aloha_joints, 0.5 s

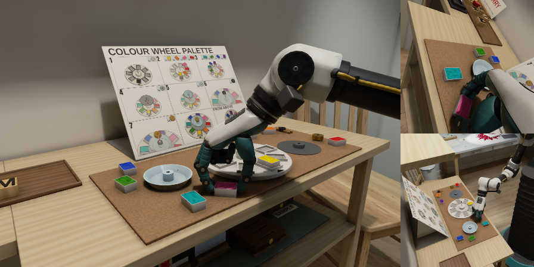R joints -8 15 115 22 -69 -11, 398 -261 26, 0 0 -100, 96 29 0, 38, tips 15 21 124, 24 73 126, 7 74 125, -10 41 66, -21 39 59. Torso joints 386. Base. Camera 236 162 256, 43 -86 -29, -89 -45 -1
[-0.138, 0.264, 2.005, 0.381, -1.199, -0.187, 0.39, 0.015, 0.021, 0.124, 0.024, 0.073, 0.126, 0.007, 0.074, 0.125, -0.010, 0.041, 0.066, -0.021, 0.039, 0.059, 0.386, 0.000, 0.000, 0.000]

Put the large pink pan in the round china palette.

[-0.128, 0.289, 2.075, 0.387, -1.269, -0.137, 0.20, 0.016, 0.039, 0.120, 0.023, 0.063, 0.124, 0.006, 0.065, 0.123, -0.010, 0.041, 0.061, -0.020, 0.040, 0.054, 0.386, 0.000, 0.000, 0.000]
